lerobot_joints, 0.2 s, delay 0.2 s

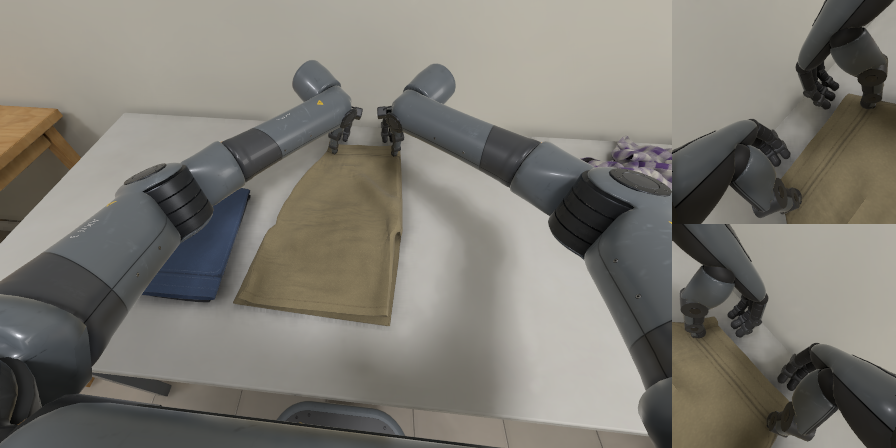R joints 71 31 -68 61 58 -53 37, 765 -74 830, -3 0 -100, 97 24 -3, 41, tips 16 18 124, 26 75 125, 6 76 125, -15 76 121. L joints 65 23 -53 57 46 -59 31, 765 65 826, -3 2 -100, -97 24 4, 42, tips 17 -18 124, 26 -76 125, 6 -76 125, -15 -77 121. Torso joints 566. Base. Head 6 53. Camera 124 7 1313, 60 6 -80, 10 -100 0
{"right_j1.pos": 70.6, "right_j2.pos": 30.7, "right_j3.pos": -68.3, "right_j4.pos": 61.1, "right_j5.pos": 57.9, "right_j6.pos": -52.9, "right_j7.pos": 36.5, "right_grip.pos": 43, "right_thumb_x.pos": 16.4, "right_thumb_y.pos": 18.1, "right_thumb_z.pos": 123.8, "right_index_x.pos": 26.1, "right_index_y.pos": 75.4, "right_index_z.pos": 124.7, "right_middle_x.pos": 5.6, "right_middle_y.pos": 75.6, "right_middle_z.pos": 124.6, "right_ring_x.pos": -15.2, "right_ring_y.pos": 75.7, "right_ring_z.pos": 121.0, "left_j1.pos": 64.6, "left_j2.pos": 23.1, "left_j3.pos": -53.5, "left_j4.pos": 57.2, "left_j5.pos": 45.6, "left_j6.pos": -59.4, "left_j7.pos": 30.9, "left_grip.pos": 44, "left_thumb_x.pos": 16.7, "left_thumb_y.pos": -17.5, "left_thumb_z.pos": 123.6, "left_index_x.pos": 26.2, "left_index_y.pos": -76.2, "left_index_z.pos": 124.6, "left_middle_x.pos": 5.6, "left_middle_y.pos": -75.8, "left_middle_z.pos": 124.5, "left_ring_x.pos": -15.2, "left_ring_y.pos": -76.7, "left_ring_z.pos": 121.1, "t1.pos": 565.9, "forward.pos": 0.0, "left.pos": 0.0, "turn_left.pos": 0.0, "pan.pos": 5.7, "tilt.pos": 52.8}

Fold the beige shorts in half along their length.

{"right_j1.pos": 70.3, "right_j2.pos": 30.2, "right_j3.pos": -68.4, "right_j4.pos": 60.5, "right_j5.pos": 57.6, "right_j6.pos": -52.3, "right_j7.pos": 36.4, "right_grip.pos": 43, "right_thumb_x.pos": 16.5, "right_thumb_y.pos": 18.3, "right_thumb_z.pos": 123.8, "right_index_x.pos": 26.0, "right_index_y.pos": 75.4, "right_index_z.pos": 124.7, "right_middle_x.pos": 5.6, "right_middle_y.pos": 75.7, "right_middle_z.pos": 124.6, "right_ring_x.pos": -15.0, "right_ring_y.pos": 74.9, "right_ring_z.pos": 121.0, "left_j1.pos": 64.2, "left_j2.pos": 22.9, "left_j3.pos": -53.6, "left_j4.pos": 57.1, "left_j5.pos": 45.3, "left_j6.pos": -59.0, "left_j7.pos": 31.0, "left_grip.pos": 43, "left_thumb_x.pos": 16.8, "left_thumb_y.pos": -17.4, "left_thumb_z.pos": 123.6, "left_index_x.pos": 26.1, "left_index_y.pos": -76.3, "left_index_z.pos": 124.6, "left_middle_x.pos": 5.6, "left_middle_y.pos": -76.0, "left_middle_z.pos": 124.5, "left_ring_x.pos": -15.4, "left_ring_y.pos": -76.9, "left_ring_z.pos": 121.0, "t1.pos": 565.9, "forward.pos": 0.0, "left.pos": 0.0, "turn_left.pos": 0.0, "pan.pos": 5.7, "tilt.pos": 52.8}
